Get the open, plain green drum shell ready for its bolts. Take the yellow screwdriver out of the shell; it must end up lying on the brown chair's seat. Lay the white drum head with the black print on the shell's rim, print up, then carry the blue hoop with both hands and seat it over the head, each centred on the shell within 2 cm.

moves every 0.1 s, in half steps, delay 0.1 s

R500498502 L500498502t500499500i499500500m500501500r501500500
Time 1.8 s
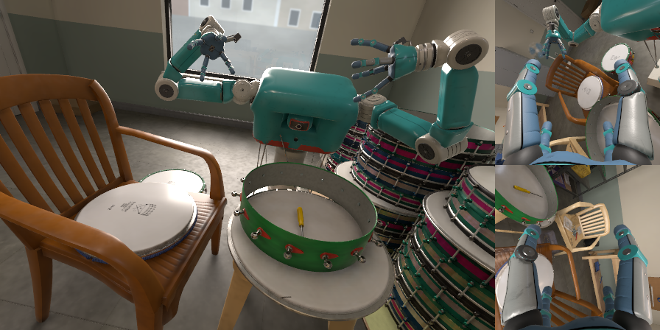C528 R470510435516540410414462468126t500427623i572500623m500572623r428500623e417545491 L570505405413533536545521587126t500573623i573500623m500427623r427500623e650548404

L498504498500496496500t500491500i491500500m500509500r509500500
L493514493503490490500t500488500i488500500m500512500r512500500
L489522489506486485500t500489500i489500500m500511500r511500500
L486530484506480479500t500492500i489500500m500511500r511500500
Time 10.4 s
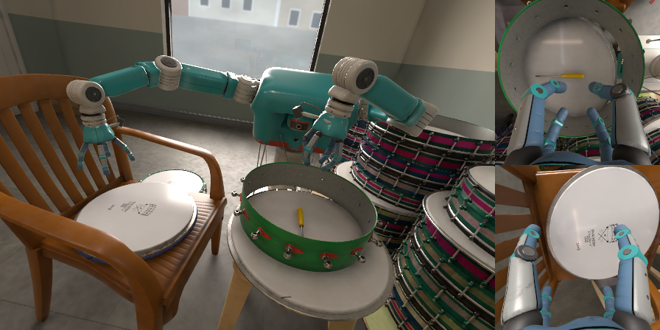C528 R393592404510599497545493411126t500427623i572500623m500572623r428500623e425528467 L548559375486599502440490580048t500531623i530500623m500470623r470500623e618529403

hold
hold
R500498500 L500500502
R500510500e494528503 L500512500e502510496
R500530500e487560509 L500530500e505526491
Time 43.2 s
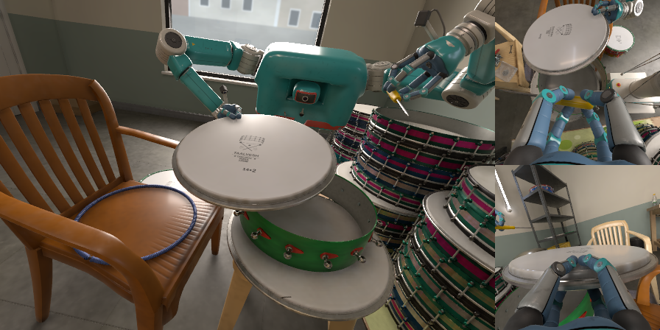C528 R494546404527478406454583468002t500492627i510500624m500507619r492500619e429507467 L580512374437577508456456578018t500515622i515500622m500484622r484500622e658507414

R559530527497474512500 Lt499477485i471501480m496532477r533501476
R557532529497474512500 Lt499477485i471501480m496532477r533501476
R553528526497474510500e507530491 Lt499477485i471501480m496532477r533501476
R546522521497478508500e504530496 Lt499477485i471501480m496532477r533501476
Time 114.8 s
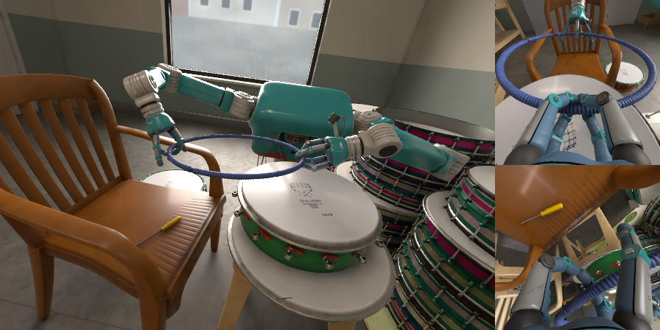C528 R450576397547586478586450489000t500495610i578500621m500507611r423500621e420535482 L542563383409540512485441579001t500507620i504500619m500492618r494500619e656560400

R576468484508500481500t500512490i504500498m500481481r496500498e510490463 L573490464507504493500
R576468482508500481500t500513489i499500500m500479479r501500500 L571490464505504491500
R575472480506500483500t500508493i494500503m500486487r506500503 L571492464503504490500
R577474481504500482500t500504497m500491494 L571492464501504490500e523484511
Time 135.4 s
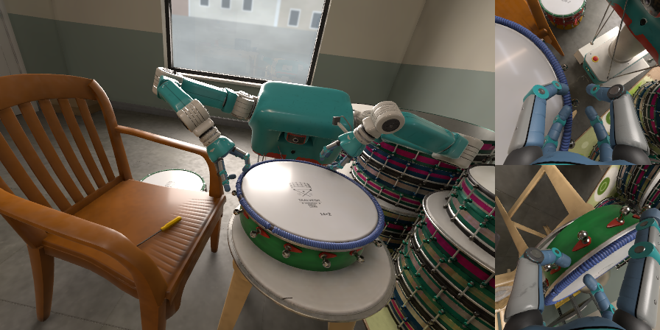C528 R500582387568571482568429482029t500479611i597500608m500521611r404500608e428536459 L575576413460585535501462592036t500526623i526500623m500477622r474500623e665551404

R492472503 L502466502m500489503
R483456506 L511442493502498502500m500491502
R477446507 L524428483503494506500m500501500
R473442509 L540430470507490509500m500505499
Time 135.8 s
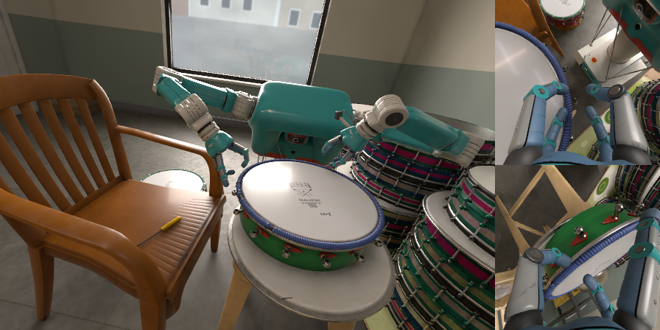C528 R498577387569570482568429482029t500479611i597500608m500521611r404500608e427535460 L576570413460584536501461592045t500526623i526500623m500468625r474500623e665548404

R466442512 L553438462509486513500e551484532
R464444514 L559444456510484515500m500504499
R464444514500500502500 L561446455510482515500
R464448512 L560450454512484515500
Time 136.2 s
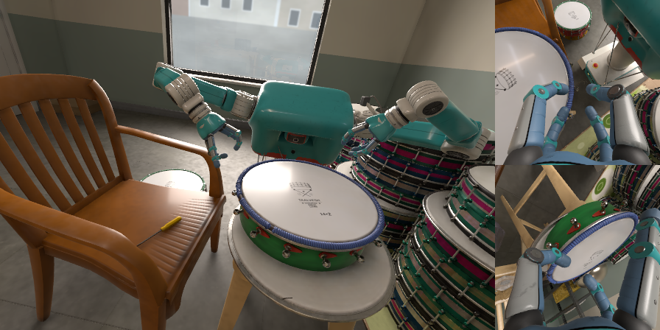C528 R491565390569570481568429482029t500479611i597500608m500521611r404500608e426532465 L586556405449578536496455589041t500526623i526500623m500472624r474500623e675545410

R466448512 L557452456510486515500
R470458513 L548458465509488513500
R477466509 L537468474505490509500
R487478505 L522480484504494504500
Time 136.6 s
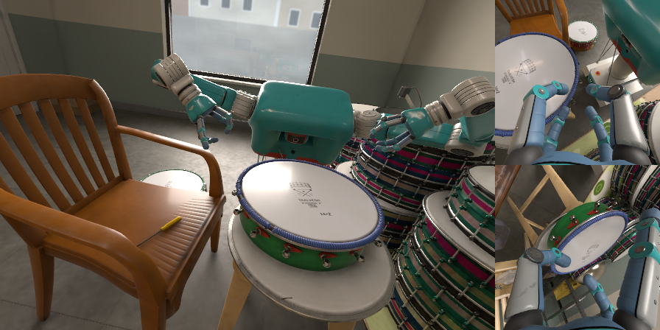C528 R484555392568571482569429482029t500479611i597500608m500521611r404500608e425531469 L598546396436568536492448585040t500526623i526500623m500473624r474500623e682545416

hold
R500498502
hold
hold
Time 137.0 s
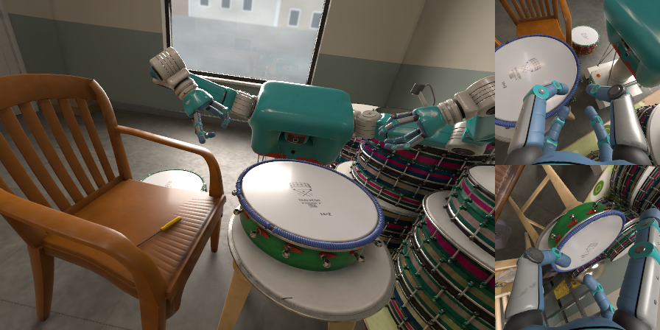C528 R482552393568571482569429482029t500479611i597500608m500521611r404500608e425530470 L601544393434566535490446584040t500526623i526500623m500473623r474500623e683544416

hold
hold
L500498502
hold
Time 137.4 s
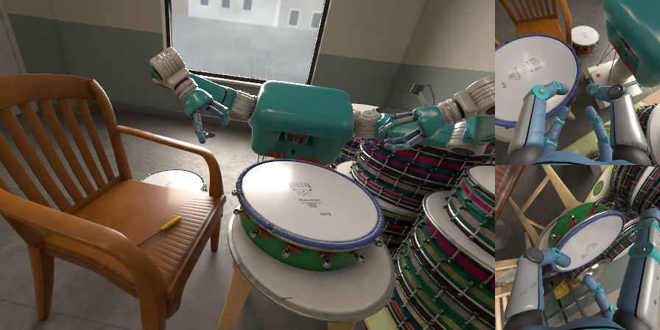C528 R482552393568571482569429482029t500479611i597500608m500521611r404500608e425530470 L601544394434567535490446584040t500526623i526500623m500473623r474500623e683544416

hold
hold
hold
hold
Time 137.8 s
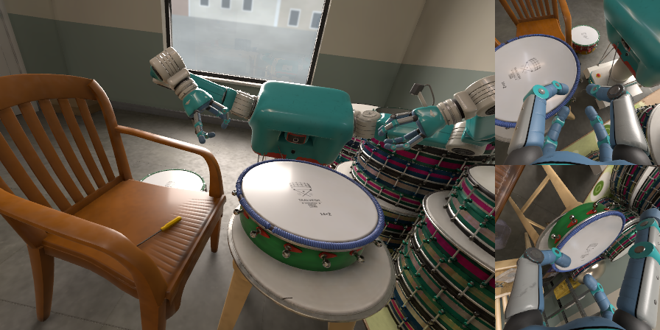C528 R482552393568571482569429482029t500479611i597500608m500521611r404500608e425530470 L601544394434567535490446584040t500526623i526500623m500473623r474500623e683544416

done
